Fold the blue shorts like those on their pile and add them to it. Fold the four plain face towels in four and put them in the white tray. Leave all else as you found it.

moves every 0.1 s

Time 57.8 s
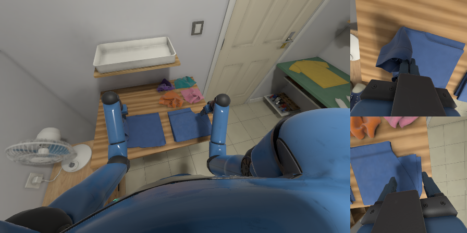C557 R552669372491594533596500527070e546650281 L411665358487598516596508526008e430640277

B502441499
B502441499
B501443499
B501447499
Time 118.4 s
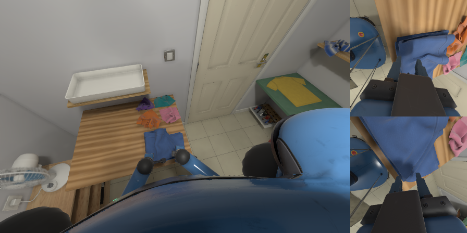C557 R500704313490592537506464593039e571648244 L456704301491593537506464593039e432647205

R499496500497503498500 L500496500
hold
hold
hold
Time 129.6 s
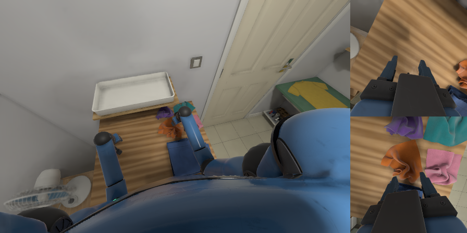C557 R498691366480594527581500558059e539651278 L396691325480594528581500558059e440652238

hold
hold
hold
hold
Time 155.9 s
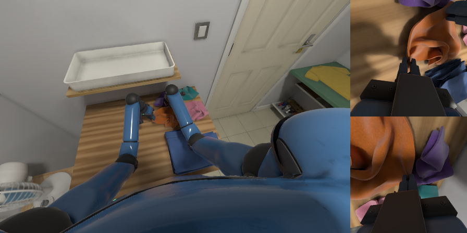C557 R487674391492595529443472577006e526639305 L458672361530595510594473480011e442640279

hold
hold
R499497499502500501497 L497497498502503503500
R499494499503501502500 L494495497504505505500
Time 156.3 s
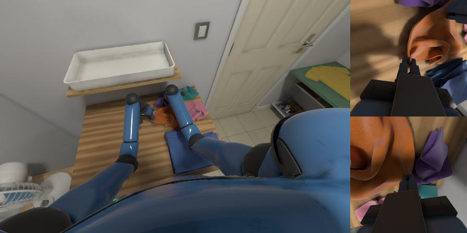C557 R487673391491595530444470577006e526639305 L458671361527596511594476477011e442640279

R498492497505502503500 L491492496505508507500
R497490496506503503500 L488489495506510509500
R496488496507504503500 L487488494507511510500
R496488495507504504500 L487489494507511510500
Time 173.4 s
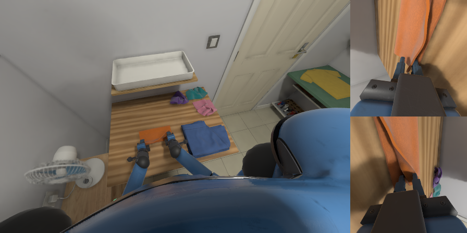C557 R484706347475562574480421559022e558651252 L437705331474561575520579442022e439650211

R501497496 L502497497
R502497495 L502496495500500500503
R502496494 L502495494
R502496493500500500503 L502495493
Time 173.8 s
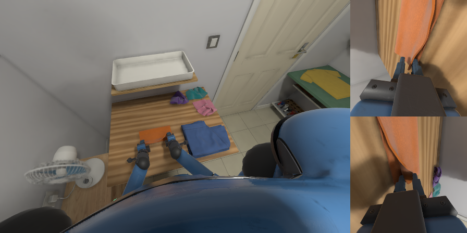C557 R485704345475562574480421559022e560651251 L438704329474561575520579442022e438649209

R502495493 L502495493
R502493494 L502494494500500500504
R502492495 L502493495
R502492496500500500503 L501492496500499499500
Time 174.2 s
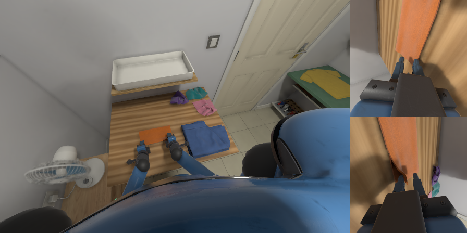C557 R486701343475562575480421559025e562650250 L439701327474561575520579442026e437648207

R502491497496504502500 L500492497497496495500
R503490499492508504500 L498492499495492491505
R505490501491510505500 L496491500493490489500
R507490501490510505505 L495491500493489488500
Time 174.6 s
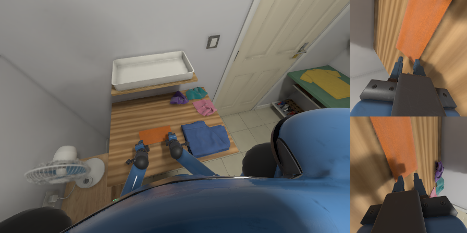C557 R488697342479568571490427567028e562651250 L438698326475569568535572440031e438649208

R509488501489510505500 L494490501493488487500
R510487501489510505500 L493490501493488487505
R511487502490510505500 L493490501493489488500
R512488502490510505504 L493492501493489488500
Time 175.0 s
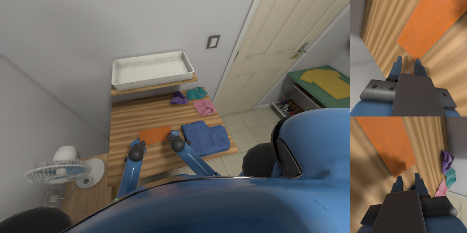C557 R492692342483577562507439579033e559651250 L435693326479580556558556441036e441650214

R514488502490511505500 L493492503493489488500
R514488503490511505503 L494494503493489488504
R514488503490510505500 L496496503493489488500
R515489503490511505500 L498498504493488489500
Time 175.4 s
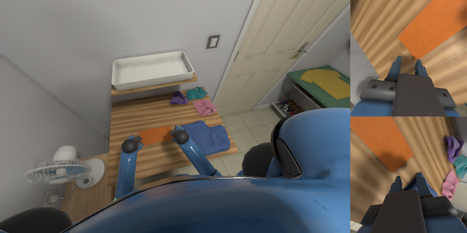C557 R498687343486585551524453585040e555652252 L433691327486589544576538448040e443652222

R516490504492512505500 L499500504493487490500
R517490506494513506500 L499501504494487492500
R519490508495514506500 L499501505494486493500
R521490509495514506503 L499502505494486492503
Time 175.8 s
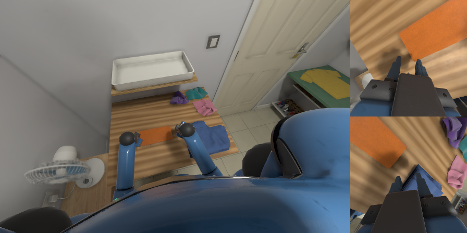C557 R506682346488589545545465582040e552652253 L432691329491594533590522462040e443653232

R523490511495514506500 L499502506494486492500
R525491513495514506500 L499502506494486493500
R527491514495514506500 L500503506494486493500
R528491515495514506500 L500504507495486492500
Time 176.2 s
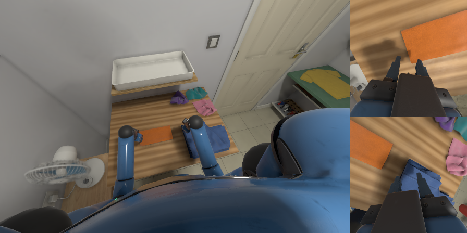C557 R517678352488591540564476573043e548652257 L432693331496597523598508481043e442652240

R529491516495514506500 L500504507495486492500
R530491517495513506500 L501505507494487493500
R530492517495512505500 L502506508494488493503
R529493516495512505503 L502506507495488493500
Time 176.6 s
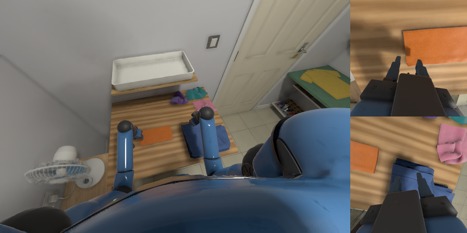C557 R530674359487593535579488560043e546652266 L433695335504599515600496502043e441651249

R526494515496511504500 L501505507496489494500
R523495513497509503500 L501505506496491495500
R520495511497508503500 L502505505497492496500
R517496509497507503500 L502504504498493497500
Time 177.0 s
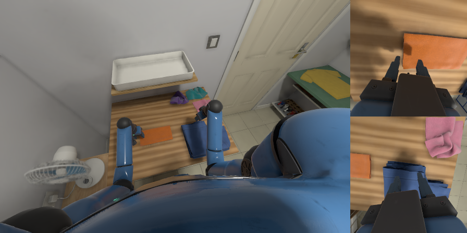C557 R540672365486594532588497548046e547652274 L433698338510599510598489517046e440650254

R513497507498505502500 L501504503498495498500
R510498506499504501500 L501503503498497498500
hold
R502499501 L500500500
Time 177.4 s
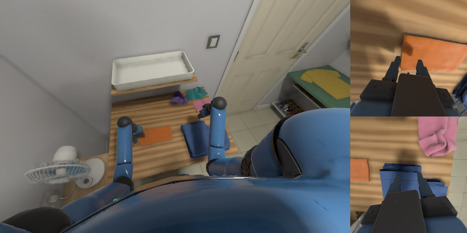C557 R544671368486594531590500543046e548651278 L433699339512599508596486523046e439650256

hold
hold
hold
hold
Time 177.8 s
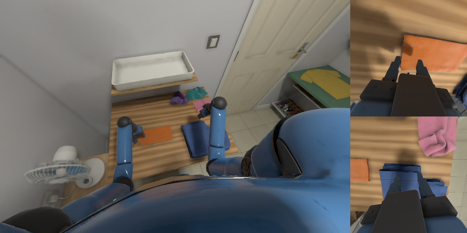C557 R545671368486594531590500543046e548651278 L434699339512599508596486522046e439650256

L500504500500499499500
L500508500
L500511500499499499500
L501513500498499498500
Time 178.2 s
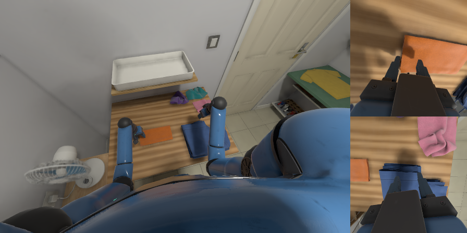C557 R545671368486594531590500543046e548651278 L434703339514599507596485524046e439650256

L501513500498499498500
L501513500498499498500
L501511500
L500508500499499499500
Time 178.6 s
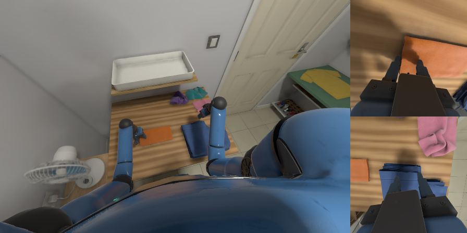C557 R545671368486594531590500543046e548651278 L434708339516599505595483526046e439649258

L500504500
hold
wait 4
L500500499
hold
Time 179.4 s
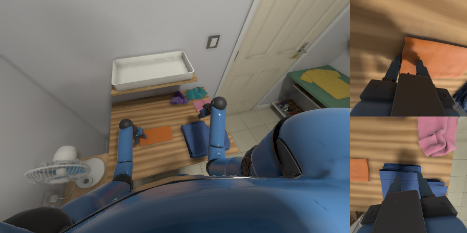C557 R545671368486594531590500543046e548651278 L434709339517599504595483526046e438649258

hold
L500499500
hold
L500500500
L500501500
L500502500
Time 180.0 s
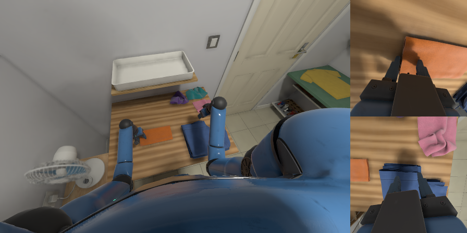C557 R545671368486594531590500543046e548651278 L434709339517599504595483526046e438649258

hold
hold
L500501500
L500502500
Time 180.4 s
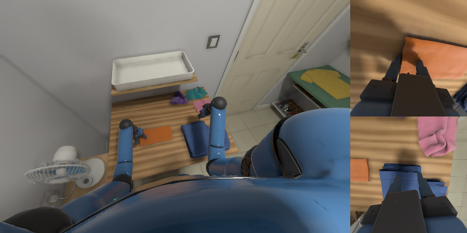C557 R545671368486594531590500543046e548651278 L434710339517599504595483526046e438649258

L500502500
L501502500500500500495
L502502500
L503502500500500500492
